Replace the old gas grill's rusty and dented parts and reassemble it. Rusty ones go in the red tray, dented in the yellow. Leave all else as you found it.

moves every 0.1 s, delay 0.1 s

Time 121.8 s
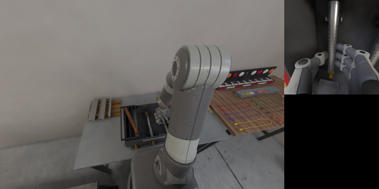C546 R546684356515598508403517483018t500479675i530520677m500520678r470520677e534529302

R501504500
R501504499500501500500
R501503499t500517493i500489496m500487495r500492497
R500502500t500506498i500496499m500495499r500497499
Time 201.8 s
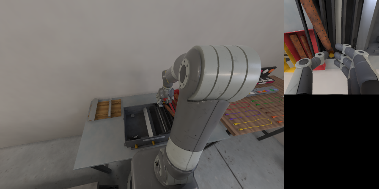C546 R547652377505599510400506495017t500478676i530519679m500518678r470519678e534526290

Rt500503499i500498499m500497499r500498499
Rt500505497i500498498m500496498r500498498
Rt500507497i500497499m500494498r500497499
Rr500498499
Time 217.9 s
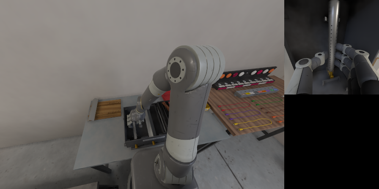C546 R484682345472596501405472484018t500479676i530520678m500520678r470520678e532530303

R500504500
R500503499
hold
hold
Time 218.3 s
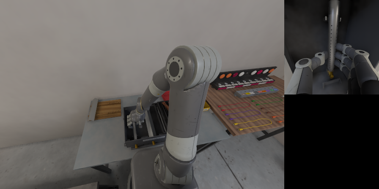C546 R484683345472596501405472484018t500479676i530520678m500520678r470520678e532531305

hold
R500502501
R500504500
R500504500
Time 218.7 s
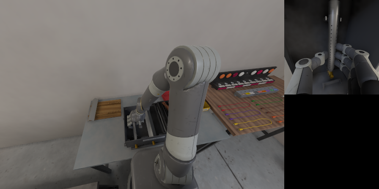C546 R484684345472596501405472484018t500479676i530520678m500520678r470520678e532531306

R500504500t500522491i500486495m500487495r500489497
R500503500t500508498i500495499m500495499r500496499
Rt500499500i500501500m500501500r500501500
R501500499t500498500i500502500m500502500r500502500
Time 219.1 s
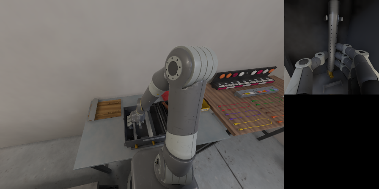C546 R484686345472596501405472484019t500478676i530521679m500521678r470520678e532532308

Rt500497500i500503500m500503500r500503500
Rt500496500i500504500m500504500r500504500
hold
hold
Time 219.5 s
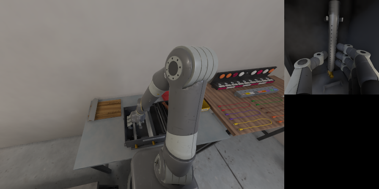C546 R484686345472596501405472484027t500474676i530525679m500525678r470524678e532532308

hold
R500492501t500499500
R500483500
R501476499
R501472500
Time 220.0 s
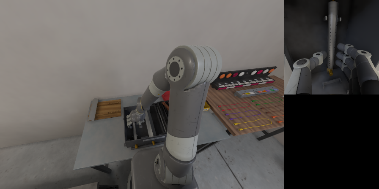C546 R484683345472596501405472484030t500473676i530526679m500526678r470525678e532530303

R502465501
R502459501
R503456500
R504456501
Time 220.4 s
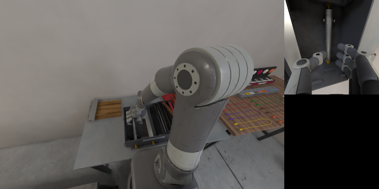C546 R485667345472596501405472484030t500472676i530526679m500526678r470526678e531525287

R513461502500499499500
R524467503500497498500
R534475505499496497500
R540482506499495496500t500498500i500501500m500502500r500502500
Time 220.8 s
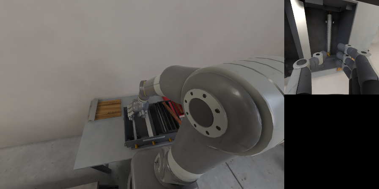C546 R489651346473596502405473482030t500472676i530526679m500526678r470526678e531523269

R546487507500494495500
R551490506500494494500
R553493507500494494500
R554496508500493494500
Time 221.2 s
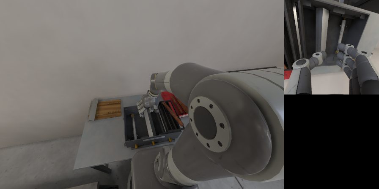C546 R511643348479598500406480474033t500471676i530527679m500528679r470527678e531523265

R554498507500493493500
R555499507500493493500
R555500507500493494500
R554502507500494494500
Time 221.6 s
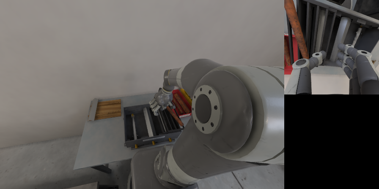C546 R535641351488599499408488464034t500470676i530527679m500528679r470527678e533523268

R550505506501494494500
R542509505501494494500
R528513503
R513514502500499498500
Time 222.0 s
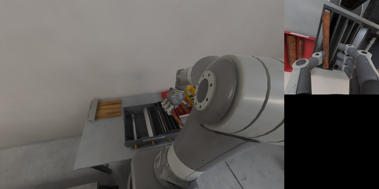C546 R554642354494600499410494456034t500470676i530527679m500528679r470527678e536523273

R504509501
R501503500
hold
hold
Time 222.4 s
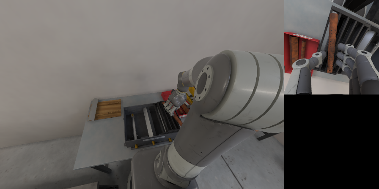C546 R559647354497600499411496454034t500470676i530527679m500528679r470527678e537523276

hold
R499506500
R499512499500501500500
R500514500500502500500
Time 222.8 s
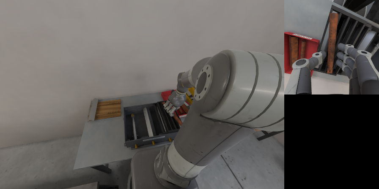C546 R559649354497600499411497455034t500470676i530527679m500528679r470527678e537523277

R500513500
R500511500
R500508500t500505500i500494500m500495500r500495500
R500504500t500513500i500488500m500487500r500487500
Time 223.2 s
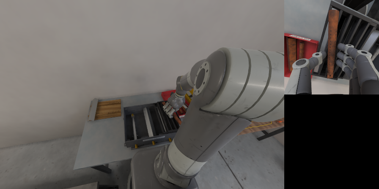C546 R559654354497600499410497456034t500471676i530527679m500528679r470527678e538524280

Rt500508498i500495499m500496499r500496499
R500500500t500503499i500496499m500497499r500497499
Rt500510497i500494498m500495498r500494498
R500500500t500520492i500487496m500488496r500487496
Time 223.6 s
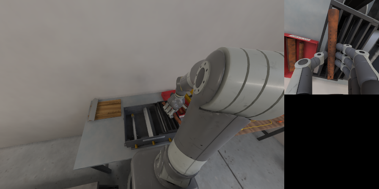C546 R559655354497600499410497456022t500476676i530521679m500522678r470522678e539524281

Rt500530486i500483493m500483494r500483494
Rt500530486i500483494r500483494
hold
R500498500i500483494
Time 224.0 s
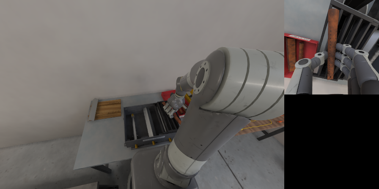C546 R559655354497600499410497456018t500478676i530519678m500520678r470520678e539524281

R500492500
R501485501
R504480509499501500500
R509480520499503501500
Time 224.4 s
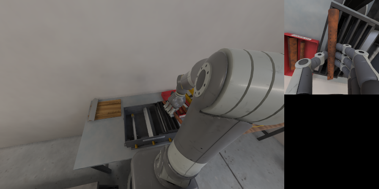C546 R560650355497600499410497456018t500478676i530519678m500520678r470520678e538524279

R515487534499505503500
R519494544499505503500
R521500548499506503500
R521503549499506504500
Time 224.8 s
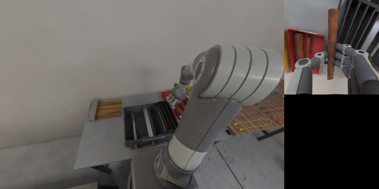C546 R566645371493600497408493462018t500478676i530519678m500520678r470520678e542526289

R521506548499506504500
R521509547499506503500
R518513542500506503500
R515516535500505502500
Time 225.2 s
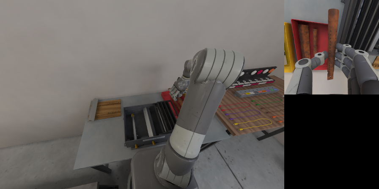C546 R574648390488599495405487470018t500478676i530519678m500520678r470520678e551535310

R513521528500504502500
R510528523501503502500
R506533514
R502535506501501500500
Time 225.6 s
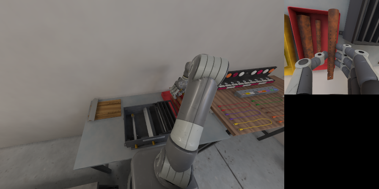C546 R581660404483598496404483477018t500478676i530519678m500520678r470520678e558546324

R500534501
R500530500
R500523499
R500517499
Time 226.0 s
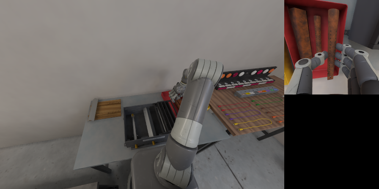C546 R581674405483598496404483478018t500478676i530519678m500520678r470520678e561552330

R500508499
R500502500
R500499500
hold
hold
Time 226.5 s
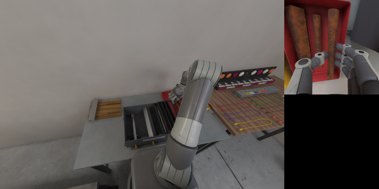C546 R581678405483599496404483477018t500478676i530519678m500520678r470520678e562553332

R500506500499500503500
R501514500498500505500
R502523500498500504500
R500526500
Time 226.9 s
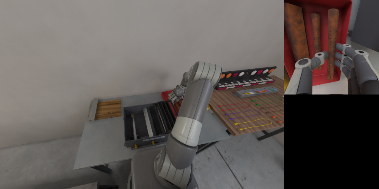C546 R581681405480598495405479478018t500478676i530519678m500520678r470520678e565556333

R499523500
R500518500
R501512500501500497500
R502507500502500495500
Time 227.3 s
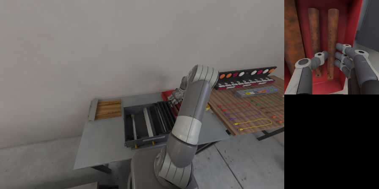C546 R581692405479597494405478478018t500478676i530519678m500520678r470520678e567562337

R501504500502500494500e488496502
R502503500502500494500
R502503501501500494500
R502502500501500494500
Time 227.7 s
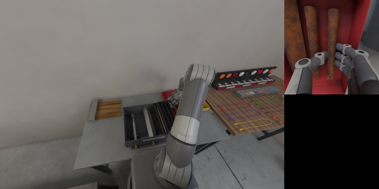C546 R582694405487599497404487477018t500478676i530519678m500520678r470520678e563561338

R502502500501500494500
R501501500501500495500t500522490i500487495m500488496r500487495
R501502500501500497500t500508498i500495499m500496499r500496499
Rt500499500i500501500m500501500r500501500
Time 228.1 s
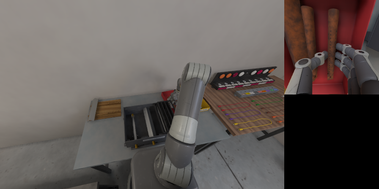C546 R583695405494600498403494477018t500478676i530519678m500520678r470520678e559559338

Rt500498500i500502500m500502500r500502500
Rt500496500i500503500m500503500r500503500
Rt500495500i500503499m500503499r500503499
hold
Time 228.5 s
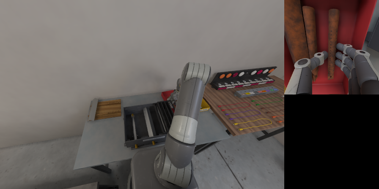C546 R583695405496600499403496477024t500476675i530523679m500524678r470524679e559559338

R500500500t500495501
R500494500r500501500
R500486500t500496500
R500477500t500499500i500501500
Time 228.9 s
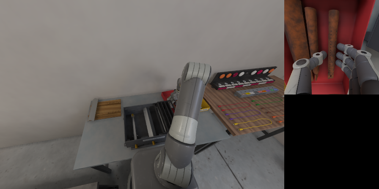C546 R583693405495600499403495477030t500472676i530525678m500525677r470525678e559559338

R500472500t500501500
R500466500
R500460500
R500456500
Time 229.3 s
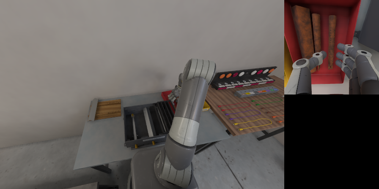C546 R583680405495600499403495477030t500472676i530526678m500525677r470525678e557553333

R499456500m500500501
R497457500
R494459500t500496500i500503500m500504500r500504500
R482466499t500488500i500512500m500512500r500512500
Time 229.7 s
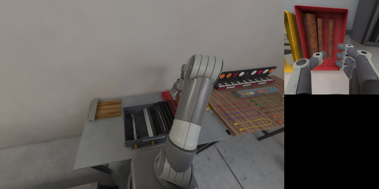C546 R582660405495600499403495477030t500472676i530526678m500526678r470525678e554545325

R467474498t500485500i500515500m500515500r500515500
R455485496499500501500t500488500
R449494496
R448499496499501501500e478493493
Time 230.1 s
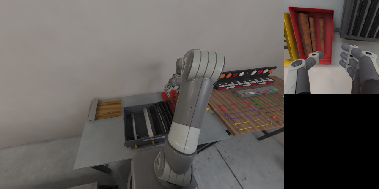C546 R567650404495600499403495477057t500459676i530540678m500539678r470540678e548539319

R447500496
R446500495
R447500495
R447500496500500501500
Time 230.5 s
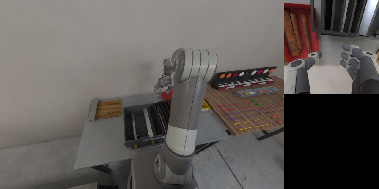C546 R546650402494600498403494478060t500457676i530541678m500541678r470541678e539536316

R446500496
R447500496500501501500
R447500496
R447500496500500501500
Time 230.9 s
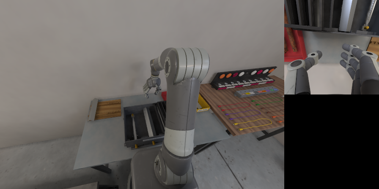C546 R522650400494600499402494479060t500457676i530541678m500541678r470541678e532535314

R447501496
R447501495500500501500
R447502495500501501500
R448502496
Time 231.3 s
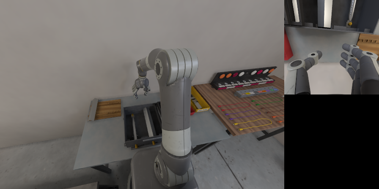C546 R495651398493600499402493479060t500457676i530541678m500541678r470541678e525536314

R447502496500500501500
R447503495500500502500
R447503495
R447503496500500501500
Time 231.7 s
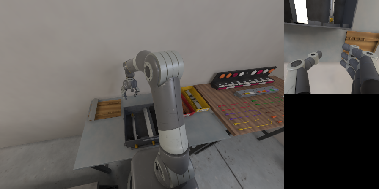C546 R472652396492600498402491480060t500457676i530541678m500541678r470541678e517539317

R447504496e474511507
R447505496500501501500
R447505495
R448506495
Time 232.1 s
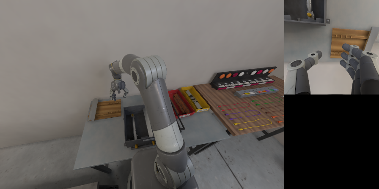C546 R448654394491600498402491481060t500457676i530541678m500541678r470541678e506544321

R448507496500500502500
R447508495
R448509496
R448510496
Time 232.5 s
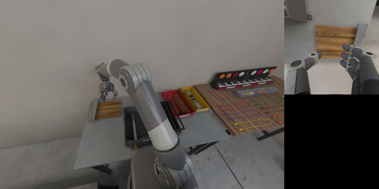C546 R424657392490599497402490481060t500457676i530541678m500541678r470541678e494553324

R448512496501501501500
R449515496
R450517496
R452521496500500502500
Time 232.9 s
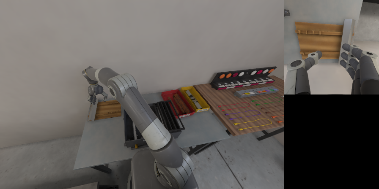C546 R401663391490599498402490482060t500457676i530541678m500541678r470541678e480566327

R455525496
R463529498
R473532499
R485528500
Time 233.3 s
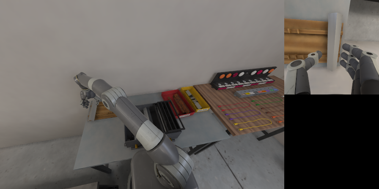C546 R385673389489599497402489483060t500457676i530541678m500541678r470541678e467587329

R494520500
R499509500
R500503500
hold
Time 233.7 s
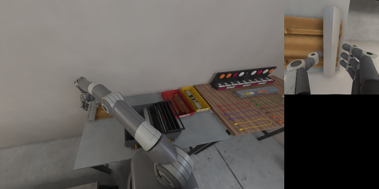C546 R380682389489599498402488482060t500457676i530541678m500541678r470541678e464596329

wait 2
R500508501
R499516501500501501500
R499520500
R500518499500500500500
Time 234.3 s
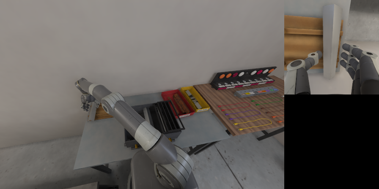C546 R380686389488599498402488483060t500457676i530541678m500541678r470541678e464597330

R500515500
R500512501t500504500i500496500m500496500r500496500
R501506500t500512500i500488500m500488500r500488500
R501502500t500512500i500488500m500488500
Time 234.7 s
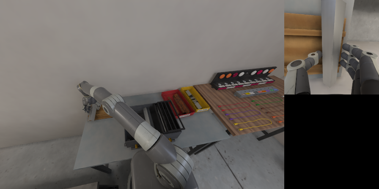C546 R380692389488599498402488483060t500457676i530541678m500541678r470541678e463601330

R500502500t500504499i500499499m500499499r500499500
Rt500516495i500495498m500495498r500496498
Rt500527491i500489496m500489496r500490497
Rt500529490i500486496m500485496r500486496
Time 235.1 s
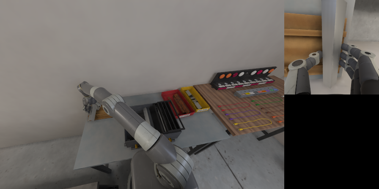C546 R380693389488599498402488483052t500461676i530536678m500536678r470537678e463601330

R499500500t500530490i500483496m500483496r500483496
R499493500
R500485500m500483496
R501477500
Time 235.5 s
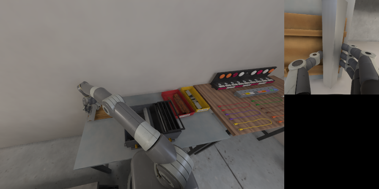C546 R380693389488599498402488483050t500463675i530536678m500536678r470536678e463601330

R501472499
R504466498
R509461496
R516461493
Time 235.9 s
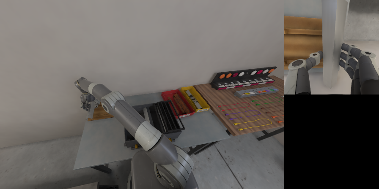C546 R381681388488599498402488483050t500463675i530536678m500536678r470536678e465593329

R523465490
R529470487499500501500
R533474486
R536478484
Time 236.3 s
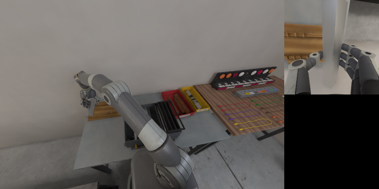C546 R390666384487599498402486483050t500463675i530536678m500536678r470536678e474572326

R538482483500500500500e527459482
R542484481
R545485479499500500500
R547488479
